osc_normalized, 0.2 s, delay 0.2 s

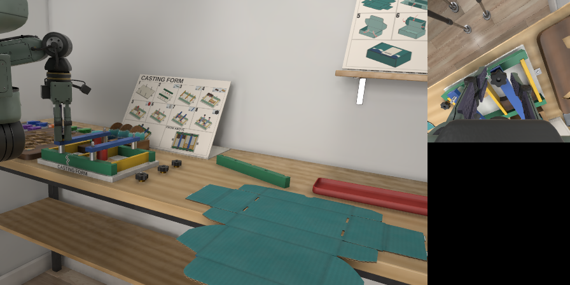R 493 97 954, 0 0 -100, 51 86 0, 48. Base. Camera -202 -747 1173, 87 44 -22, 46 -89 6

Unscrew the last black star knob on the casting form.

[0.000, 0.000, 0.000, 0.000, 0.000, 0.000, 0.95, 0.000, 0.000, 0.000]
